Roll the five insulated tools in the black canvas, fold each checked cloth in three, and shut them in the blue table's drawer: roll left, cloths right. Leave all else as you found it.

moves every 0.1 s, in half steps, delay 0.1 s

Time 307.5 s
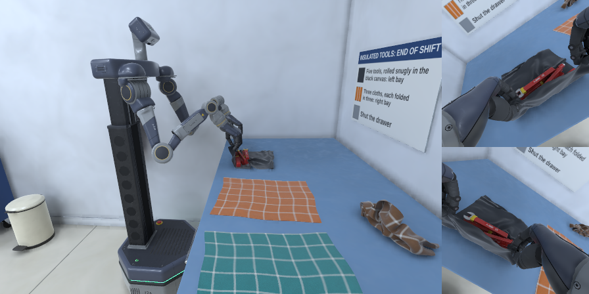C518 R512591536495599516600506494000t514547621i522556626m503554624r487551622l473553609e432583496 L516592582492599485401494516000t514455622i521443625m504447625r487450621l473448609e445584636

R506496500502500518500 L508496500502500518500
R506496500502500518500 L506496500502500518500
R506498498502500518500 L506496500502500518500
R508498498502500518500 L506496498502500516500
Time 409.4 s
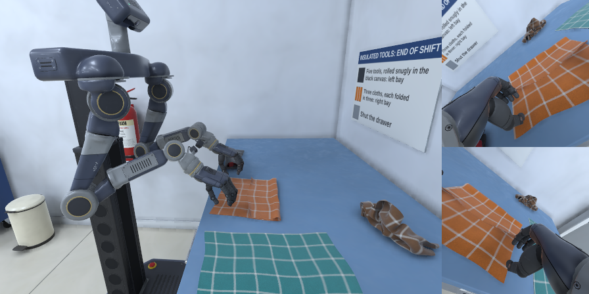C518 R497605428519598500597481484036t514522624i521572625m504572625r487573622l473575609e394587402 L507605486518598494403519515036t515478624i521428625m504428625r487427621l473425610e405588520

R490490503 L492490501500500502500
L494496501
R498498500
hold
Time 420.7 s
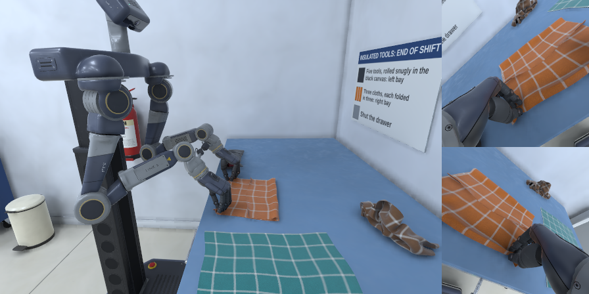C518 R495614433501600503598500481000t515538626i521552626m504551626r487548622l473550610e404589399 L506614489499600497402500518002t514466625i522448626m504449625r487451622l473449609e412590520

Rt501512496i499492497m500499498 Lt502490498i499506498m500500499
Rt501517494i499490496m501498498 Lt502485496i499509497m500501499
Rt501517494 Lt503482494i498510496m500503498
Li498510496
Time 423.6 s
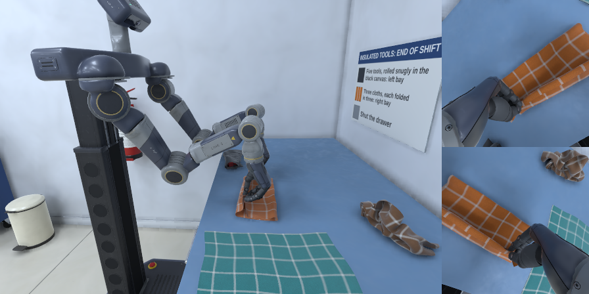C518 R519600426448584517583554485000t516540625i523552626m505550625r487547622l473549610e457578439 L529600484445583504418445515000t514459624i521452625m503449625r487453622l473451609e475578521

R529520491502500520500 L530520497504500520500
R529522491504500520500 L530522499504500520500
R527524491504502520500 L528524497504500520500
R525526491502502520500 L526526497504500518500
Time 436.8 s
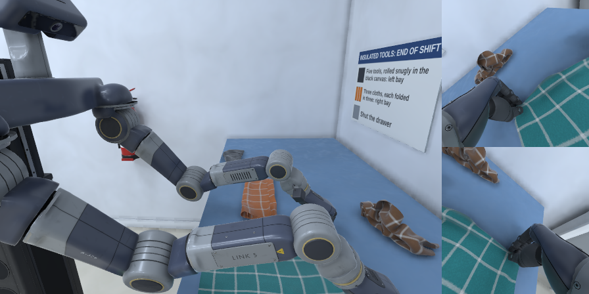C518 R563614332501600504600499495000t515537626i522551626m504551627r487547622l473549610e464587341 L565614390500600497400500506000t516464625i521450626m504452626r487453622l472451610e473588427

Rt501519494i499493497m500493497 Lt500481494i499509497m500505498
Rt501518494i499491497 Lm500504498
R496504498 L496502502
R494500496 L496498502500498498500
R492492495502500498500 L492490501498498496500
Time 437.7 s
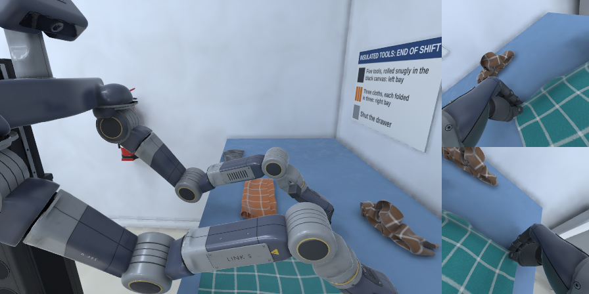C518 R561611331503600506600497495000t515540626i522553626m503549626r487547622l473549609e462588342 L563610390503600494400503505000t516463625i521449626m504453626r487453622l472451610e471590428

R474474500501500490500 L474474502499500490500
R470474500499500490500 L472474502499500490500
R468478498499500490500 L468478502499500490500
R468480500499500488500 L468480500499500488500
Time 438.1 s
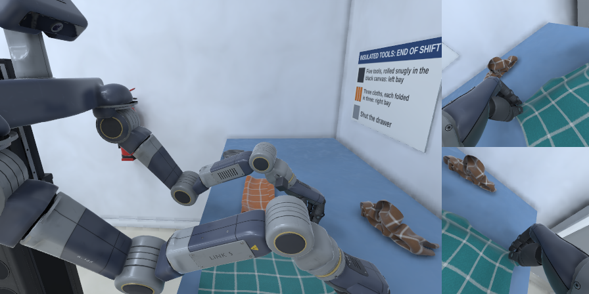C518 R556605331511599506599490495000t515540626i522553626m503549626r487547622l473549609e457592343 L558605390510599492401510505000t516463625i521449626m504453626r487453622l472451610e467594429

R468484500499500488500 L468484500499502488500
R466486498499500488500 L466486502499502488500
R466486498499500488500 L464486502499500488500
R464488498499500488500 L464488502501500488500
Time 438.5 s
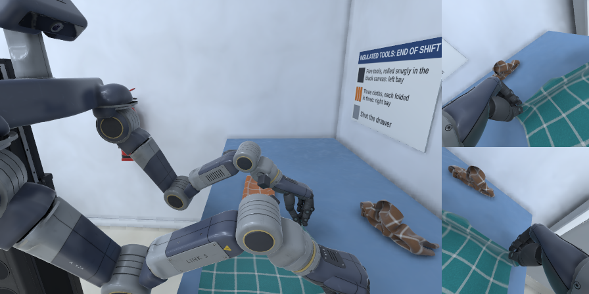C518 R549601331520598506598480495000t515540626i522553626m503549626r487547622l473549609e450597343 L552601390519598492402520506000t516463625i521449626m504453626r487453622l472451610e460599430

R462492498499500488500 L464490502501500488500
R462496498499500486500 L464494502499500486500
R464498498499500484500 L464498502499500484500
R464502498501500482500 L462502502499500482500
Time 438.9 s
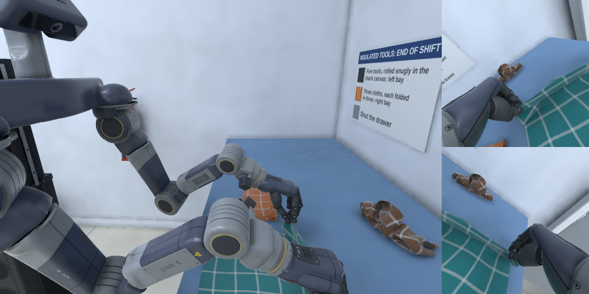C518 R542599331530595505595471495000t515540626i522553626m503549626r487547622l473549609e440603341 L544599391529595492405529505000t516463625i521449626m504452626r487453622l472451610e451604431

R462506498501500482500 L462506502499500482500
R462510498499500480500 L462510502499500482500
R462512496499500480500 L462510504499500480500
R464514498499500480500 L464512504499500478500
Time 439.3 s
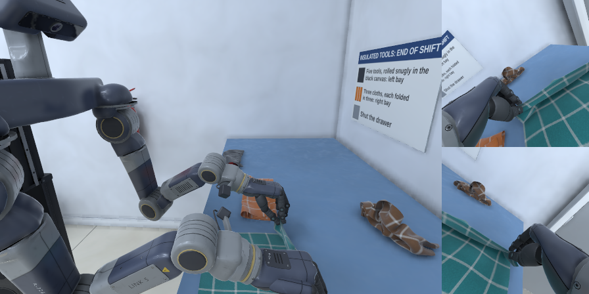C518 R534600331543590505590457495000t515540626i522553626m503549626r487547622l473549609e425609334 L537600391542590491409542505000t516463625i521449626m504452626r487453622l472451610e436609431

R466516496499502480500 L466514502499500480500
R466518496499502480500t501517494 L468518504501498480500
R468520498499500480500 L468522504501498478500
R470524496499500478500 L468524504499500478500
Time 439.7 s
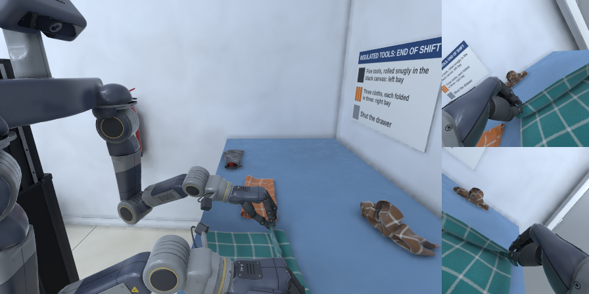C518 R527603331556583504583444495000t516540625i522553626m503549626r487547622l473549609e408611323 L530603391555583490417556504000t516463625i521449626m504452626r487453622l472451610e418611430

R470526496499500478500 L472524506499500480500
R474526496499500482500 L476524506499500482500
R480526497499502486500 L480524505499500486500
R484522499499502490500 L484520503499500490500
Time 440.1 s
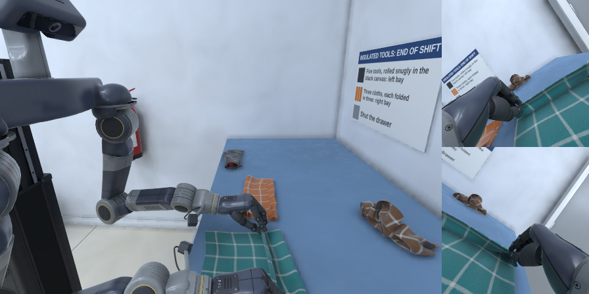C518 R522607331568573504573432496000t516540625i522553626m503549626r487547622l473549609e394608313 L524607391567573489427568504000t517463625i521449626m504452626r487453622l473451610e401609428

R488516499500500494500 L488514505499500492500
R492510499 L494510504
hold
R500502496
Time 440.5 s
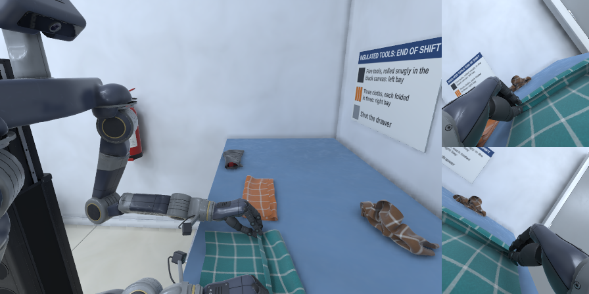C518 R519610332572569503570428496000t516540625i522553626m503549626r487547622l473549609e389607313 L522610391571569489431572504000t516463625i521449626m504452626r487453622l473451610e395607426

hold
hold
hold
L498498502
R500498498t500515495i499492497m501496497r500501500l499501500 Lt500484495i499508497m500503498r500499500l500499500
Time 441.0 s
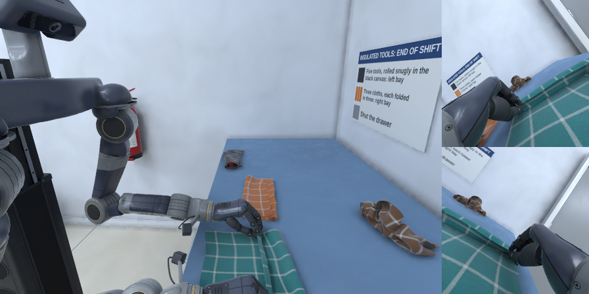C518 R519610331572570504570428496000t516540625i522553626m503549626r487547622l473549609e389607313 L522610391571569489431572504000t516463625i521449626m504452626r487453622l473451610e395607426

Rt500509497i499495498m501498498r500503500l499503500 L500498504500498502500t499489497i500504499m500500499r500498500l500497500
R500498498500500502500t499497499i499506500m501508500r500510500l499510500 L500496504t499500498i500494500m500490500r500493500l499488501
R500496496500500504500t499495499i499507500m500507499r500507500 L500496502500500502500t499502499i500492500m500493499l499491500
Rt498493499i499504499m500508499r500509500l500509500 L500498502500500504500t498504499i500491500m500490500r501493500l500493499
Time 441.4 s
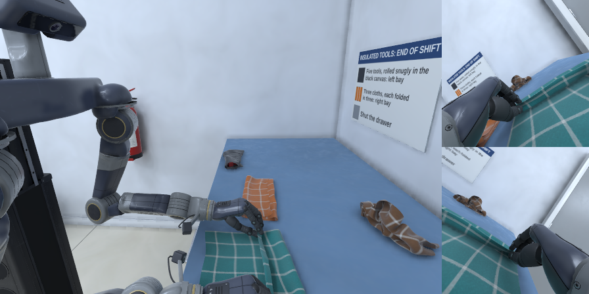C518 R519610331571570503570429496000t516540625i521557626m504554626r487553622l472555609e390607312 L522610392571570489430571503001t516462624i521446626m504447625r487448622l472443610e396607426

R498498500500500502500t499494500i500503499m500506500 Lt498506500i500494499r500495500
R498498500501500508500t500493500i500505499m500507500r500508500l500507500 L498498500501500508500t499507500i500494499m500492500r500492499l500493500
R496498500501502516500t500496500i500504500m500503500r500505500 L496498500501500516500t500504500i500498499m500497500r500495500l500495500
R488498501501502522500t500494500i500506500m500506500r500507500l500507500 L488496501502500524500t500506500i500495500m500494500r500491500l500492500
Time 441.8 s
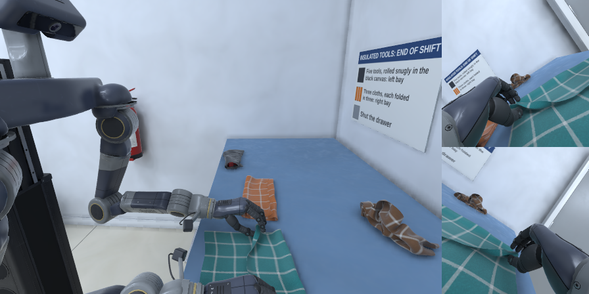C518 R519610331567574504574433496016t515531624i521562625m504562625r487562622l472564609e391607311 L522610392567574490426567504017t514469624i521437625m504437625r487440621l472436609e397608427

R478500501500500530500t500498500i500502500m500502500r500502500l500502500e518504495 L478500501502500530500t500501500i500499500m500498500r500496500l500498500
R470500502500498532500t500495500i500505500m500506500r500505500l500505500 L470500500502500532500t500505500i500495500m500495500r500493500l500495500
R468498502502500532500t500499500i500501500m500501500r500501500l500501500 L468500500502500532500t500501500i500499500m500499500r500499500l500499500
R466498502502500530500t500496500i500504500m500504500r500504500l500504500 L466498500502502530500t500504500i500496500m500496500r500496500l500496500
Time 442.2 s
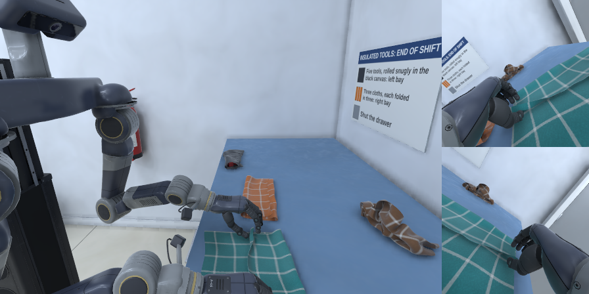C518 R514610331550587504587451495026t515527624i521567625m504568625r487568622l472570609e395608311 L516610392549587491413549504026t515473624i521433625m504433625r487432621l472430609e402609429

R466498504502500526500t500499500i500501500m500501500r500501500l500501500 L466498500502502526500t501501500i500499500m500499500r500499500l500499500
R466496502501500522500t500497500i500503500m500503500r500503500l500503500 L466496498501500522500t501503500i500497500m500497500r500497500l500497500
R466494502501500522500t500499500i500501500m500501500r500501500l500501500 L466494498501500522500t500501500i500499500m500499500r500499500l500499500
R466496502499500522500t500497500i500502500m500502500r500502500l500502500 L466494500501500520500t500503500i500498500m500498500r500498500l500498500
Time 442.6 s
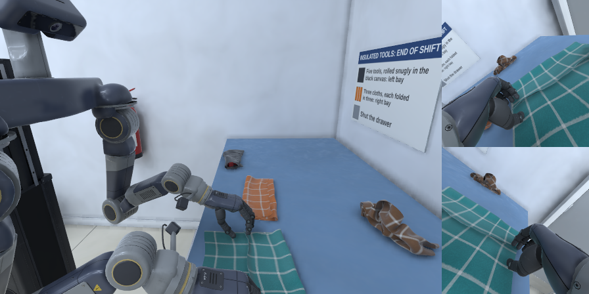C518 R506610332532594506595468495031t515524624i521570625m504570625r487570622l472572610e398609314 L508610392531595491405532505031t515476624i521430625m504430625r487430621l472428609e407610430

R468494502499500520500 L466494500501500520500t500502500
R468492502501500516500 L468494500501500518500
R468490502501500512500 L468490500501500512500
R466488502501500510500 L468488498501500510500
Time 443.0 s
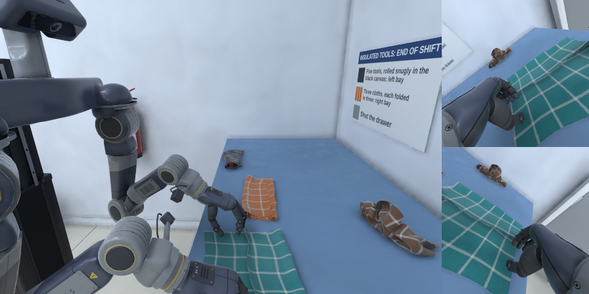C518 R498609332519598506598481495034t515522624i521571625m504571625r487572622l472573609e401610317 L501609392518598492402519506034t515478624i521429625m504429625r487428621l472426609e412611430

R466484502501500510500 L466484498501500510500
R472484502501500510500 L470482500501500510500
R476484504501500510500 L476484502501500508500
R482486503 L482488501500500506500
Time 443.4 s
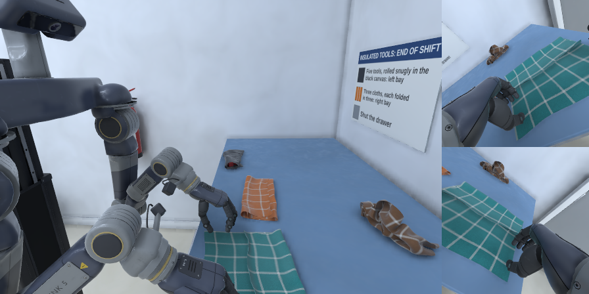C518 R492606333512599507599488495034t515522624i521571625m504571625r487572622l472574609e403610318 L494606392511599493401512506034t515478624i521429625m504429625r487428621l472426609e415611430

R486490501500500504500 L486490499500500506500
R490494501 L492492499
hold
hold
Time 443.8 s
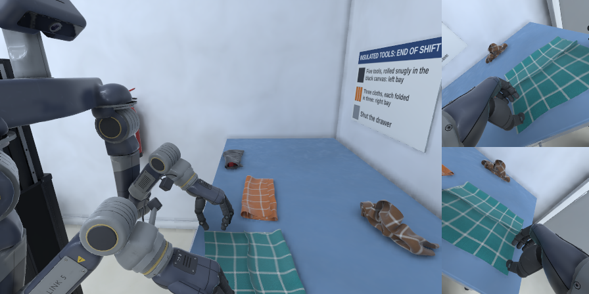C518 R489604333509599507599491495034t515522624i521571625m504571625r487572622l472574609e405611320 L492604392508599493401509506034t515478624i521429625m504429625r487428621l472426609e418611430

L498500500
R496504502498500502500 L494504502500500502500
R492510505498500504500 L490510503502500504500t500499500
R487516509498500506500 L484516505502500506500
R483522509497500508500 L480522505503500508500
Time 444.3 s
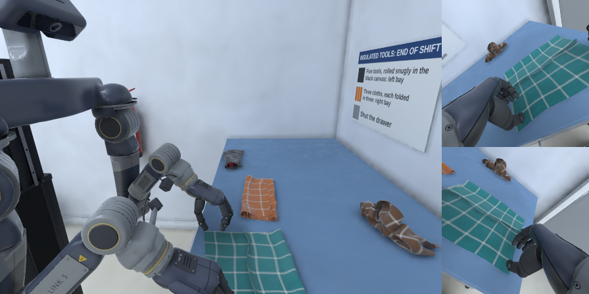C518 R488605333508600506600493495034t515522624i521571625m504571625r487572622l472574609e404611320 L491605392507600494400507506034t515478624i521429625m504429625r487428621l472426609e417611430

R485524509497500510500 L484522507505498508500
R490524507497500510500 L490524505505498508500t500501500
R496522504 L494522500502500506500
R498518502 L498520500
